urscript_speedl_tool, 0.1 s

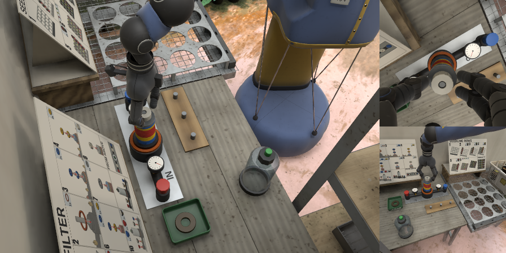R -69 785 580, 1 100 1, 23 -1 97, 47, tips 0 -35 177, 15 34 178, -15 34 178. Base. Camera 981, 6 82 56, 100 -7 0

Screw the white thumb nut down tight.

speedl(in_tool([0.007, 0.001, -0.003, 0.00, 0.01, -1.79]), a=5)
rq_move(177)
set_thumb([0.000, 0.000, 0.000])
set_index([0.000, 0.000, 0.000])
set_middle([0.000, 0.000, 0.000])
set_base([0.000, 0.000, 0.00])
